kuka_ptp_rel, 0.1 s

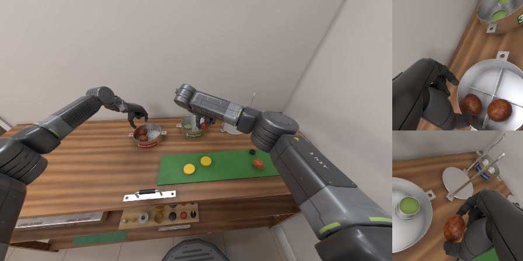R joints 87 9 -81 65 46 -111 111, 605 -106 112, 0 -2 -100, 44 -90 2, 29, tips 15 15 124, 15 75 125, 7 44 66, -10 41 60, -21 41 54. L joints 85 34 -78 55 95 -58 -25, 671 228 97, 0 0 -100, -76 65 0, 35, tips 15 -12 124, 15 -81 125, 6 -43 74, -10 -40 66, -21 -39 60. Torso joints 265. Base. Head -6 39. Camera 112 -6 541, 73 -8 -68, -10 -99 1

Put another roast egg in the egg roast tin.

R: PTP_REL {A1 0.05, A2 -0.56, A3 -0.06, A4 -0.79, A5 -0.03, A6 0.21, A7 -0.12}
R: GRIP(14.5)
